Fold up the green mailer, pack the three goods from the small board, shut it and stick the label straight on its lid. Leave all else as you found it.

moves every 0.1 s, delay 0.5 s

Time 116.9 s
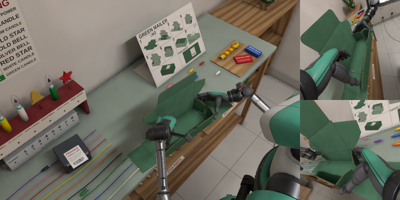C550 R564774460433539437432501573096t515476617i521617617m504616620r487612619l472609599e669771411 L522760415508599512477513404090t515506625i521401625m504400625r488400622l473403606e521740308

L486505493502486486500
L487506493502486486500
L487506494502487486500
L488507496502487485500
L488508497502487485500
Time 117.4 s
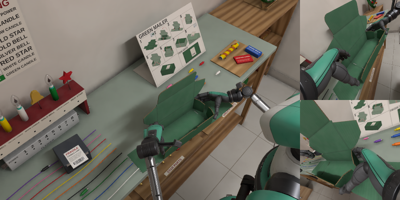C550 R564774460433539437432501573096t515476617i521617617m504616620r487612619l472609599e669771411 L514762409525595521507519402090t515506625i521401625m504400625r488400622l473403606e523742297

L490509497502487484500
L491510499503488484500
L492512501503490484500
L494513505504491483500
L497515507504492482500
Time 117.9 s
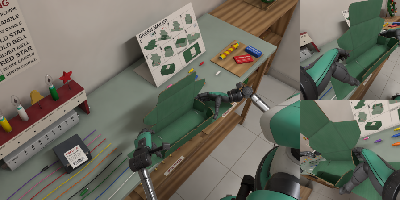C550 R564774460433539437432501573096t515476617i521617617m504616620r487612619l472609599e669771411 L507765406542585532535517408090t515506625i521401625m504400625r488400622l473403606e526746293

L499517509505493482500
L499515509505494484500
L500509506
L500503502501499497500
L500500500
